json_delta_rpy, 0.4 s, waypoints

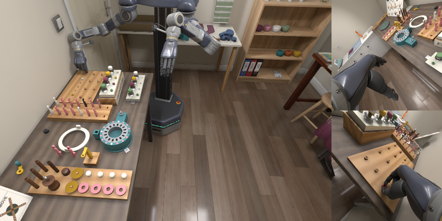R 438 -439 881, 0 0 -100, 85 52 0, 2, tips 15 34 125, 16 59 125, 7 44 69, -10 40 61, -21 40 55. L 560 203 1097, 0 0 -100, -100 0 0, 96, tips 15 12 123, 21 -106 124, 4 -106 125, -13 -107 122, -28 -104 102. Base. Camera 1361 421 1629, -67 -18 -72, -27 96 1

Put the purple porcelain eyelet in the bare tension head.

{"right": {"position": {"x": -0.1, "y": -0.7, "z": 48.1}, "rotation": {"roll": 0.0, "pitch": -0.1, "yaw": 0.0}, "grip": 0.00, "thumb": {"thumb_x": 1.7, "thumb_y": 13.4, "thumb_z": -4.2}, "index": {"index_x": 1.8, "index_y": -11.7, "index_z": -4.2}, "middle": {"middle_x": 0.0, "middle_y": 0.0, "middle_z": -3.4}, "ring": {"ring_x": 0.0, "ring_y": 1.0, "ring_z": -3.4}, "little": {"little_x": -0.2, "little_y": 1.2, "little_z": -2.9}}, "left": {"position": {"x": -0.4, "y": 0.1, "z": 0.3}}, "base": {"forward": -0.1, "left": 0.0, "turn_left": 0.0}}
